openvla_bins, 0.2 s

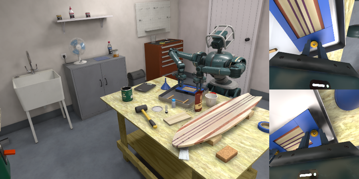R 479 -45 1887, 9 91 40, -50 -31 81, 33. L 624 -2 1759, 8 92 39, 97 -16 17, 24. Base. Camera 794, -8 -92 -39

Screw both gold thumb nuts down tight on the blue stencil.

128 128 128 128 124 126 77 128 128 128 128 128 128 32 128 128 128
